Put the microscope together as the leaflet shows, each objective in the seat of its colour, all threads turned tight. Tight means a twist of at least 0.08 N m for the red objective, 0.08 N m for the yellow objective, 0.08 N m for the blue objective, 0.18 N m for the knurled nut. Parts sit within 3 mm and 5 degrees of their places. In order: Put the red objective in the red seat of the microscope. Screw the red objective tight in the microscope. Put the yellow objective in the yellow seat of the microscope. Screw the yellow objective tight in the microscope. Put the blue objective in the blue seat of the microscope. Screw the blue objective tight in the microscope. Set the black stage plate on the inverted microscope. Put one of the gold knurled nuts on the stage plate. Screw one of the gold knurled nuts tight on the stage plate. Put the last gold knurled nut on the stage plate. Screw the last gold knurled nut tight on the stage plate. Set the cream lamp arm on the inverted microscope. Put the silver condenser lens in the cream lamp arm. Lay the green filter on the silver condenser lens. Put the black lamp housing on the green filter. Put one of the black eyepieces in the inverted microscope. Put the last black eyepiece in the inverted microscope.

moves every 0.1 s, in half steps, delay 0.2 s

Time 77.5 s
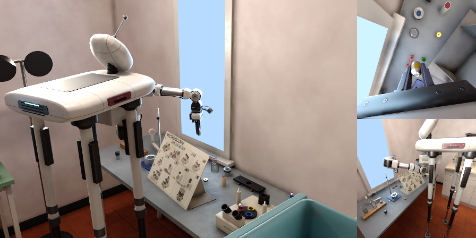C520 R527699743505600498477499403023e434634755

B486453501
B486454501
B486455501
B487457500
B488459500
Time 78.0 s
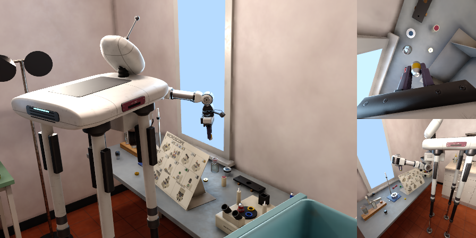C520 R540699726505600498477499403023e449634736

B489462500
B490466501
B491470501
B492474501
B493478500
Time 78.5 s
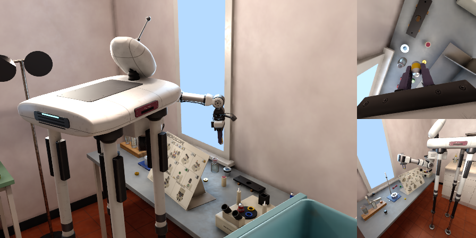C520 R554699709505600498478499403023e461634721

B495482500
B496487500
B498492500
hold
hold
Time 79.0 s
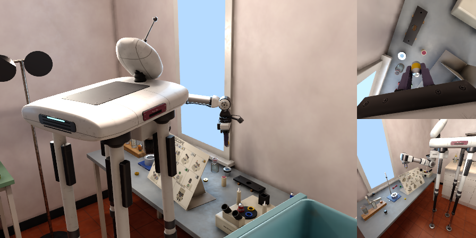C520 R559699703505600498478499403023e467634715

hold
hold
hold
R502502487500494500500
R505506470498486501500
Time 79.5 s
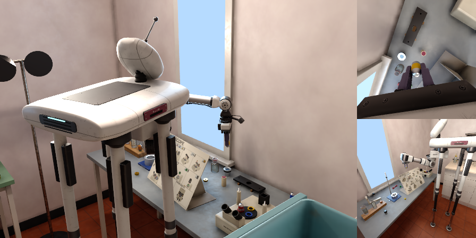C520 R559699703505600498478499403023e467634715

R510512442496472502500
R512518416495458503500e532506501
R517524391495446503500e547518502
R520528376493438504500
R522530368492432506500
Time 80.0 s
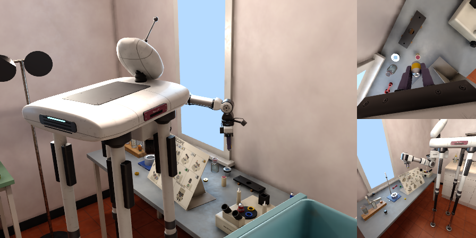C520 R561702690504600496500496400023e473634715

R522530366492430506500e582490484
R520530367492430506500e586518486
R520530367494430506500e590522482
R520530367493430508500
R521528369495430507500
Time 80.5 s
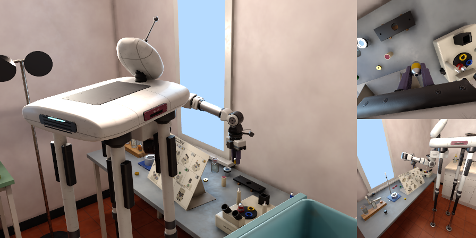C520 R567711654502600492560493420023e494636711

R521530369495430507500
R519534370495430507500
R519538374494432510500
R518544384494436510500
R516546407497450506500
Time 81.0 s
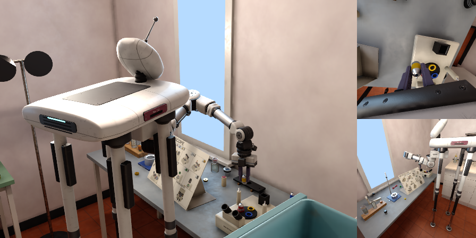C520 R572719621500599489595496468023e520635697

R511546431497464504500
R506534460499478503500
R501522481
R502510495
hold
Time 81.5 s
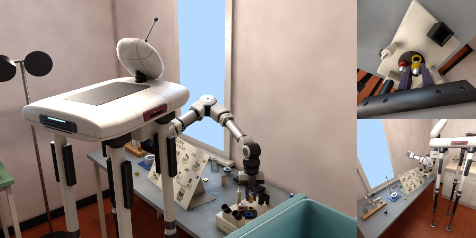C520 R574729605499599488600500496023e532639687

hold
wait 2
R501502502
R501504502
R501512502
R498516501
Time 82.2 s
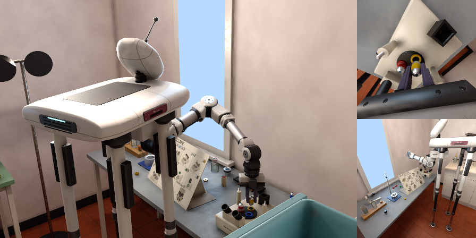C520 R574730606499599487600500496023e533640687

R499520503
R501520502
R501516502
R500512500
R500508500
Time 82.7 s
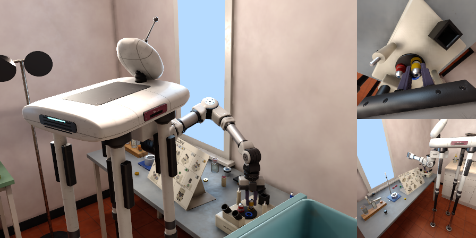C520 R574734606499599487600500496023e533642686

hold
hold
R500506500500500500510
hold
hold
hold
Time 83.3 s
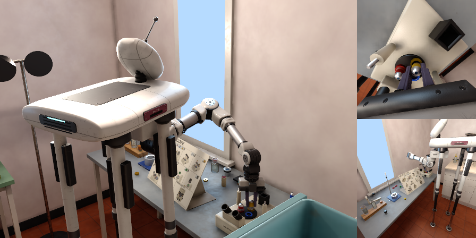C520 R574735606500599487600500496023e534642686

hold
hold
R500498500503500501500
R500500500504500500500
R500502500509500500500
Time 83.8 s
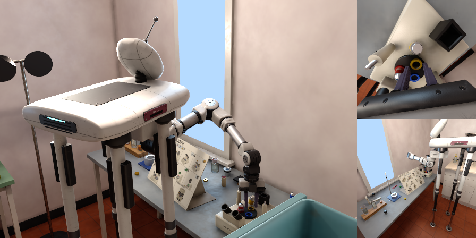C520 R574736606499599487600500496033e534643686

R499504503513500500500
R499502503516500500500
R499502503513500500500
R500502500509500500486
hold
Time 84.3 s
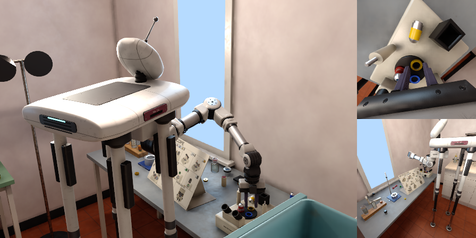C520 R574736606499600498600500496033e537640681

hold
hold
hold
hold
R500500500500526500500
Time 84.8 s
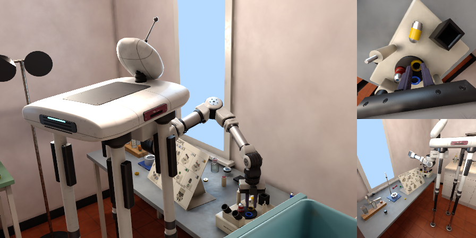C520 R574736606500600500600500496019e538639680

R500500500500570500500
R500500500500608500500
R500500500500622500500
R500500500499624498500
R500500500499624498500
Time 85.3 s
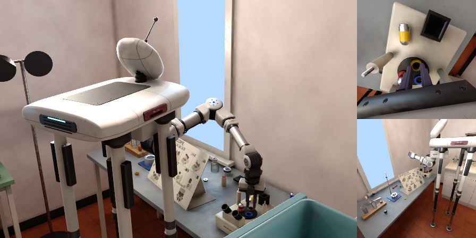C520 R574736606499600500585500447019e538642681

R500500500500626500500
R500500500500626500500
R500500500500626500500
R500500500499624498500
R500500500500624500500
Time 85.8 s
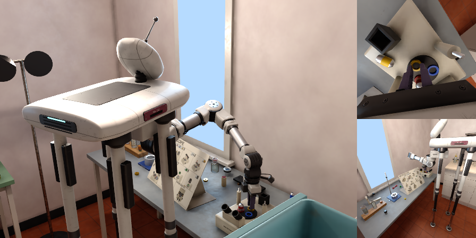C520 R574736606500600500483500401019e538645682

R500500500500626500500
R500500500500626500500
R500500500499626498500
R500500500499624498500
R500500500500624500500
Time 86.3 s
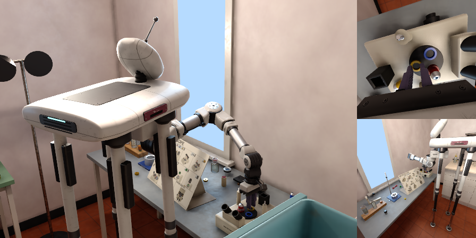C520 R574736606500600500409500458019e537647683

R500500500500624500500
R500500500500626500500
R498502501500626500500
R500502500500624500500
R500500500500624500500
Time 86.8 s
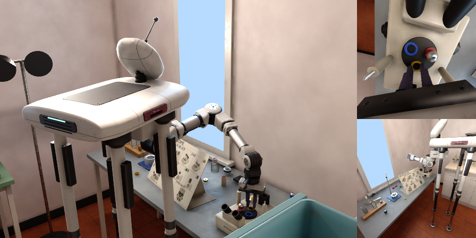C520 R574736606500600499420500560019e537649684

R500498500500624500500
R500500500499626498500
R500500500499626498500
R500500500500626500500
R500500500502624499500
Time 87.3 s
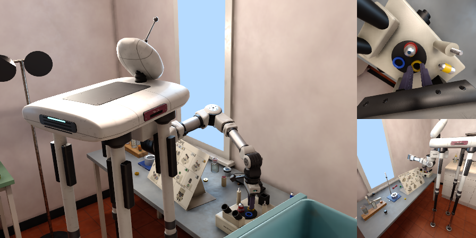C520 R574736606500600499515501599019e537651685

R500500500500598500500
R500500500500554500500
hold
hold
hold
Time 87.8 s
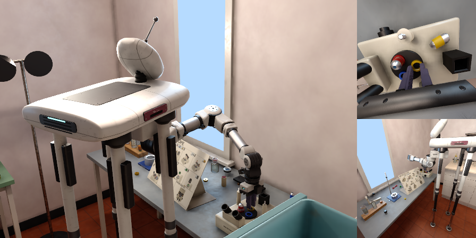C520 R574736606499600500580501560019e537651684

R500494500
R500486500500498500500
R500472500500486500500
R500462500500470500518
R501458502501446497500
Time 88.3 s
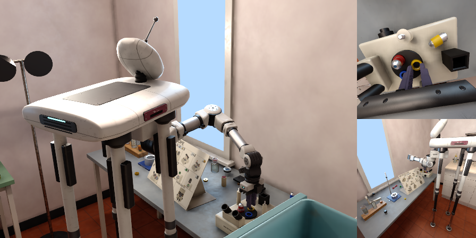C520 R574734606500600500578500563019e537650685

R503462505501424497500
R502472508501404497500
R503480510501390497500
R501488511499384498500e493472499
R503492514499384498500
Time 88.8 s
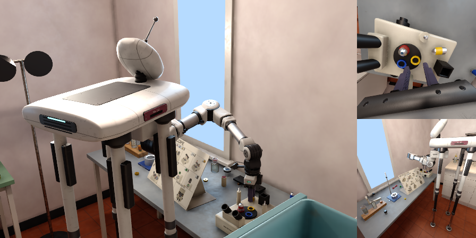C520 R575725608502600501521499598037e535643685

R504496516498384496500
R504498516500384496500
R504498516500384496500
R504500516498386496500
R504500516497386495500
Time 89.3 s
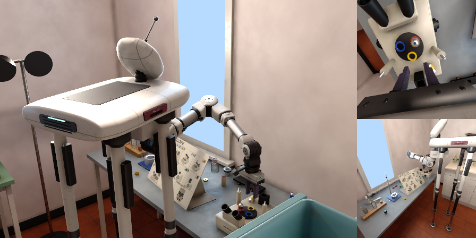C520 R576724612503600503422500563037e533637685

R502502517496384493500e490496510
R502502517498384492500e493512513
R503502519496384493500
R504502516496384493500
R504502516496384493500
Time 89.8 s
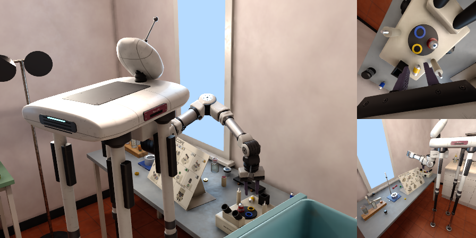C520 R576725615505600504402506479037e531637688

R504502516495386491500
R505502518494386492500
R503502519494384492500e491512514
R504502516493384490500e492522518
R504502516494384489500e493514513
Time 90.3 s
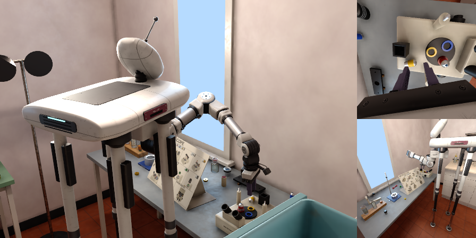C520 R577725620507600506465508407037e529635689

R504502516494388489500
R504502516495398491500
R502502512494412492500
R500502509494438494500
R501502506498460496500
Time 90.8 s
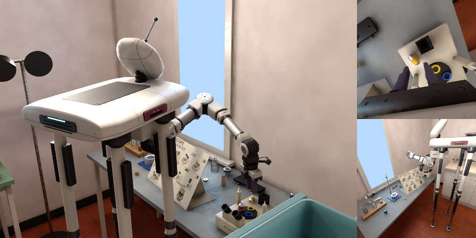C520 R578725624509599508553502415037e527636691

R499500503499482498500
R500500500500494500500
hold
hold
R500506500500500500500
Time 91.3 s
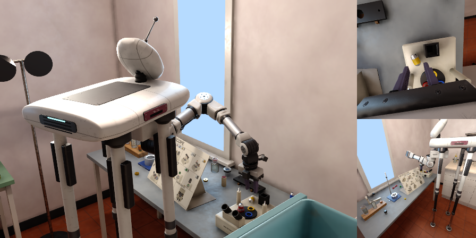C520 R578726624509599508567500426037e527636691

R500514500
R500528500
R500538500
R500546500
R500548500
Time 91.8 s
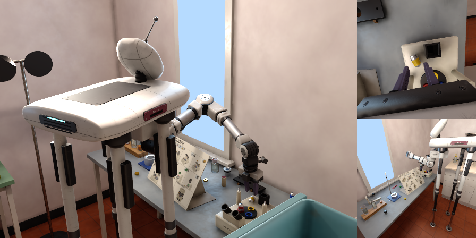C520 R578731624509599508567500426037e528639691

R500544500
R500534500
R500522500
R500512500
hold
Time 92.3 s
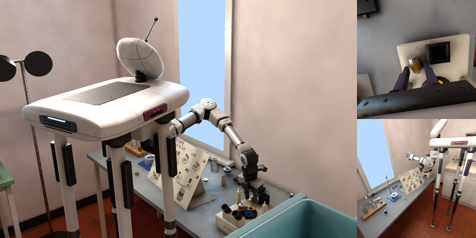C520 R578740624509599508567500426037e531644690

hold
hold
R500500500500498500482
hold
hold
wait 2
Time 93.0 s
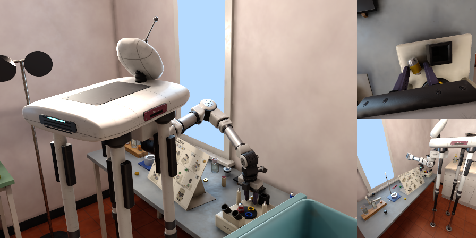C520 R578741624509599508568500427037e531645690

hold
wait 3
R500500500500500500494
R500496500
R500488500
R503470501500508500500
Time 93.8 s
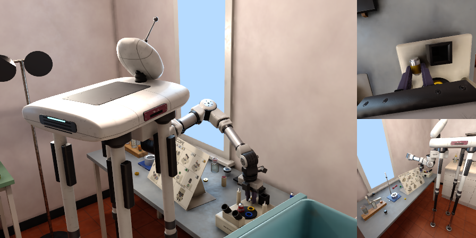C520 R578741624509599508568500427023e531645690

R504448503500518500500
R515432508499532503500
R531428520499550503500
R553448535499566503500
R570484551498578501500
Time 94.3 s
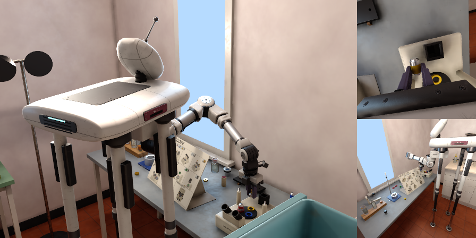C520 R581728626509599506551501414023e527638692

R581524559498584501500
R588554562500586500500
R586572559501586497500
R579582555500582496500
R566582547500570496500
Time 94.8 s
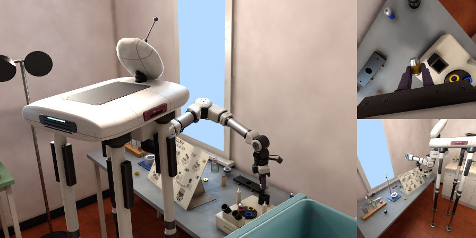C520 R599732638509600499491500400023e527650695

R549574537500552496500
R532558522501534497500
R517538511501518497500
R506518503
R501506502
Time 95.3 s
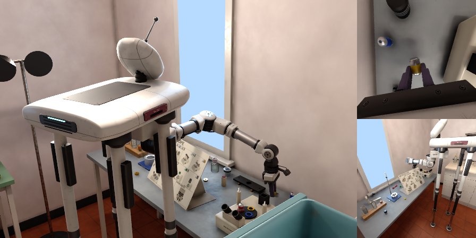C520 R612750648510599493446500416023e531663693

hold
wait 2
R499502498
R502508499
R502516499
R500522500
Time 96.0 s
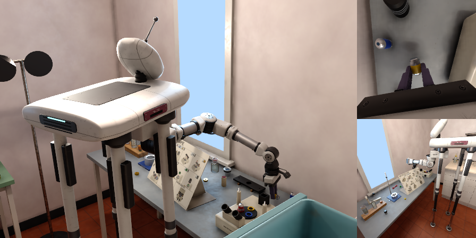C520 R612751648510599493445500416023e531664692

R500526500
R500526500
R500520500
R500514500
hold
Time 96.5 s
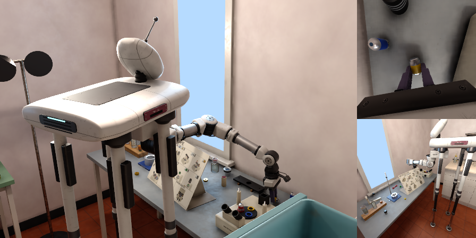C520 R613757648510599493445500416023e532667692

R500504500501500502500
hold
hold
hold
R500494500
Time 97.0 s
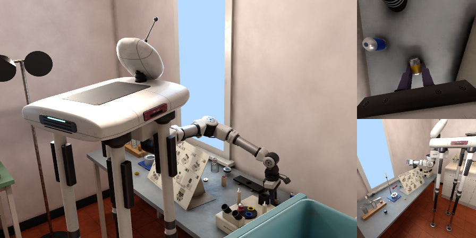C520 R613758648509599494445500416023e532668691

R501486497500498500500
R504476495500484500500
R503470494499466503500
R504470491498440505500
R506476490499416507500
R506486490500398509500
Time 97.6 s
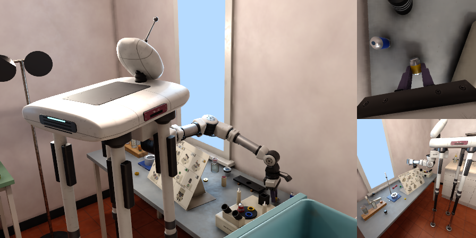C520 R613753647509599495459499409023e533665690

R505492493500388509500
R503496494501382506500
R503498494502382504500
R505498493504382503500
R505498493505382502500
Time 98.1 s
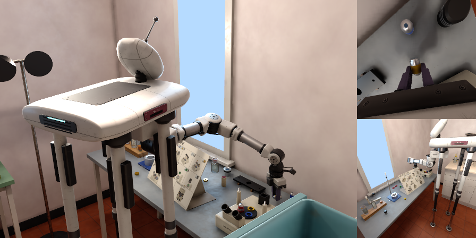C520 R614751645504600501548499412023e538662685

R504498491507380501500
R502498492508384498500
R503498494509394495500
R503498496509408495500
R501500497506434499500
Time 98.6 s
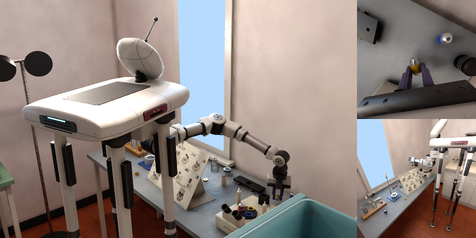C520 R615750643498600509600502502023e542660678

R501500497504458498500
R501500497502480499500
hold
hold
R500500500500500500500
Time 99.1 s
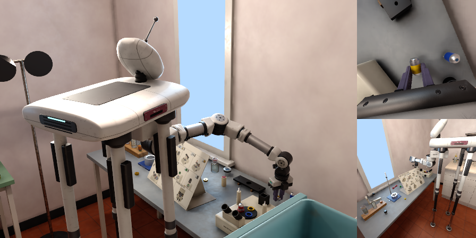C520 R616750642496599511593500536023e544660676

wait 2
R498504501
R498512501
R498522501
R500526500
R500526500
R501522502502498499500
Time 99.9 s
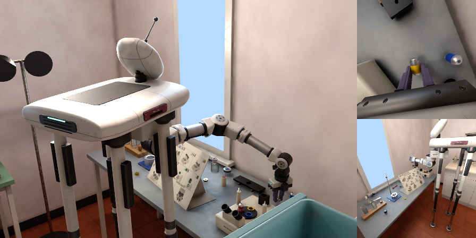C520 R615754642496599511593500536023e544662676

R500518500
R500512500
R500506500
hold
R500500500
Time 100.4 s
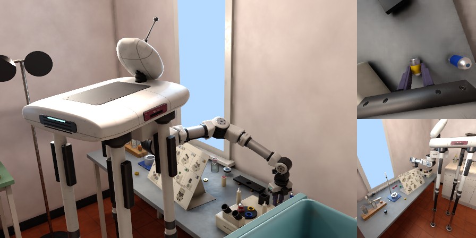C520 R616758642496599512593500537023e545664675

hold
hold
R500500500500500500517
hold
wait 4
R500496500
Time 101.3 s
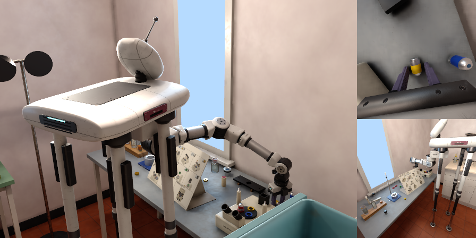C520 R616758642496599512593499537040e545664675

R500490500
R500478500501500502500
R498466501504500503500
R499458503509500504504
R499456503518500508500
R498462505529500512500
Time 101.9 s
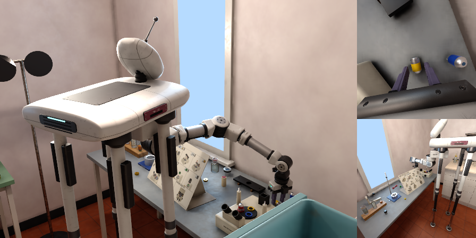C520 R615752643494599515593500537040e545661674

R497472506535500515500
R498480508540500515500
R498486508542500516500
R499488507542500516500
R500490504541500517500
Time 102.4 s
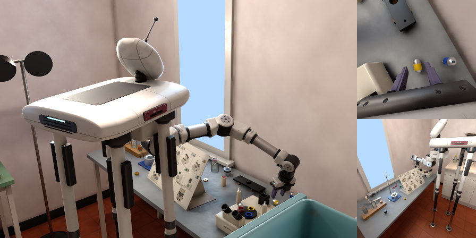C520 R615745644483589543593500537044e552658659

R499492503540502515500
R499492503537502514500
R500494500528500510500
R500496500520500508500
R500498500
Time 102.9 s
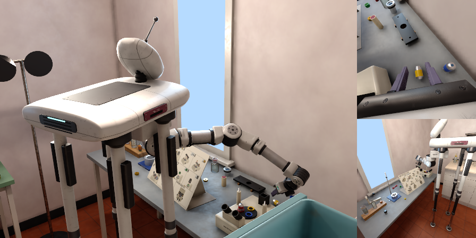C520 R614744645474570567593500536044e556665641

hold
hold
hold
R500506500
R500512500
R498526501503500501500
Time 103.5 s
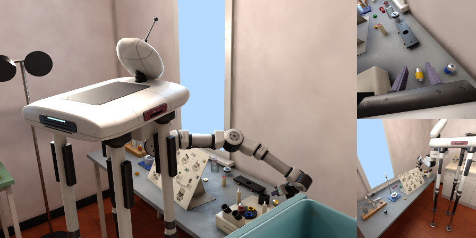C520 R615744645473565571593500536044e557667638

R499536503503502501489
R498546501
R499544503
R498540501
R500532500
